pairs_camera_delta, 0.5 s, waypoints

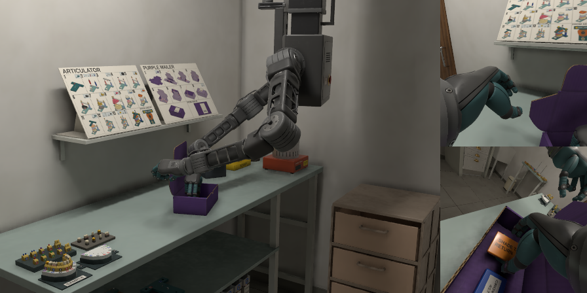R -105 223 2055, -1 98 19, -22 19 -96, 74, tips 15 1 124, 24 90 125, 7 90 125, -10 40 62. L -213 118 1881, -27 55 79, 94 32 10, 35, tips 15 -22 125, 23 -72 125, 6 -72 125, -10 -40 67. Base. Camera 671, 0 -98 -20

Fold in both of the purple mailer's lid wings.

R: position x=+0 y=-37 z=-4 rotation rx=+0.5 ry=+0.1 rz=-0.5 grip=-2 thumb thumb_x=+1 thumb_y=+2 thumb_z=+0 index index_x=+0 index_y=+1 index_z=+1 middle middle_x=+0 middle_y=+1 middle_z=+1 ring ring_x=+0 ring_y=+1 ring_z=+3 | L: grip=-1 thumb thumb_x=+0 thumb_y=+0 thumb_z=+0 index index_x=+0 index_y=-1 index_z=+0 middle middle_x=+0 middle_y=+0 middle_z=+0 ring ring_x=+0 ring_y=+0 ring_z=+0
